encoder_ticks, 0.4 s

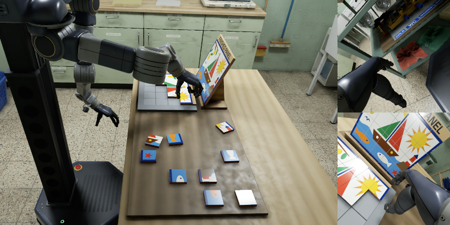R joints 17 84 -108 90 45 -59 79, 523 8 901, 0 0 -100, 97 23 0, 63, tips 15 8 124, 24 86 125, 6 86 125, -10 41 66, -21 39 60. L joints 72 -14 31 49 52 -60 -140, 104 290 506, 0 0 -100, -100 0 0, 96, tips 15 12 123, 21 -106 124, 4 -106 125, -13 -107 122, -28 -104 102. Torso joints 605. Base. Camera 363 -1002 1541, 7 81 -59, 100 -5 5
2237,3006,814,3073,2562,1379,2947,63,15,8,124,24,86,125,6,86,125,-10,41,66,-21,39,60,2869,1883,2404,2610,2640,1360,460,96,15,12,123,21,-106,124,4,-106,125,-13,-107,122,-28,-104,102,605,0,0,2048

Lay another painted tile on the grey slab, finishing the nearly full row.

2372,3044,788,2939,2774,1599,2581,63,15,8,124,24,86,126,6,86,125,-10,41,66,-21,39,60,2870,1877,2397,2623,2642,1358,469,96,15,12,123,21,-106,124,4,-106,125,-13,-107,122,-28,-104,102,602,0,0,2048
